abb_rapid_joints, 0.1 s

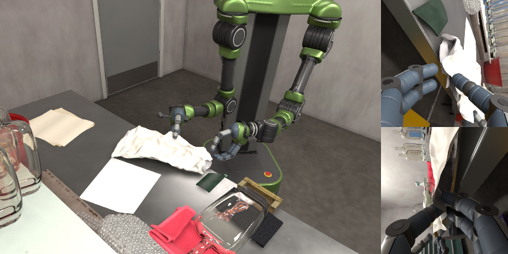R joints 55 -13 117 118 -50 74, 481 -487 784, 98 -15 -16, -18 -11 -98, 0, tips 0 -6 146, 12 4 147, -12 3 148. L joints -40 28 78 90 -36 79, 590 -346 791, 44 -80 -41, -16 -52 84, 18, tips 0 18 145, 12 -17 147, -12 -17 147. Torso joints 335. Camera 1350 -570 1403, -83 13 -55, 11 99 7
T_ROB_R: MoveAbsJ [54.6,-13.0,117.4,118.0,-49.8,74.0], vmax, fine, tool0;
T_ROB_R: g_MoveTo 0.0;
T_ROB_R: Set_thumb [0.0,-5.6,145.7];
T_ROB_R: Set_index [11.5,3.7,147.3];
T_ROB_R: Set_middle [-11.5,3.2,147.7];
T_ROB_L: MoveAbsJ [-39.6,28.1,78.3,89.6,-35.7,78.5], vmax, fine, tool0;
T_ROB_L: g_MoveTo 18.1;
T_ROB_L: Set_thumb [0.0,18.2,145.5];
T_ROB_L: Set_index [11.5,-17.0,146.8];
T_ROB_L: Set_middle [-11.5,-17.0,146.5];
Set_torso [335.0];

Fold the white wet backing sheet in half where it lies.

T_ROB_R: g_MoveTo 0.5;
T_ROB_R: Set_thumb [0.0,10.5,137.5];
T_ROB_R: Set_index [11.5,-9.7,141.0];
T_ROB_R: Set_middle [-11.5,-10.5,140.8];
T_ROB_L: MoveAbsJ [-39.8,27.3,79.4,89.6,-36.3,77.1], vmax, fine, tool0;
T_ROB_L: g_MoveTo 18.2;
T_ROB_L: Set_thumb [0.0,19.0,145.7];
T_ROB_L: Set_index [11.5,-16.8,146.7];
T_ROB_L: Set_middle [-11.5,-17.9,147.0];
